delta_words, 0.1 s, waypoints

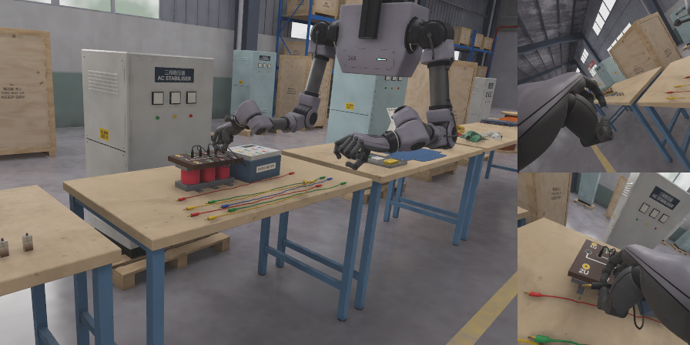R -143 358 1655, -24 97 -5, -57 -10 81, 0, tips 13 34 109, 21 54 110, 5 45 63, -12 43 55, -28 40 51. L 263 269 1183, -60 80 -4, 79 60 13, 10, tips 16 -29 108, 22 -63 109, 5 -44 74, -11 -40 66, -27 -38 59. Base. Camera 552, 2 26 97, 100 -7 0

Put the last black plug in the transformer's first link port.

R left 38 up 59 away 26 tipaway 17 ccw 10 tipright 6 open 1t504513493i499488492m500500500r500500500l500499500 L away 1 tipaway 0 open 1t500500500i500500500m500500501r500500500l500500499 B499500500
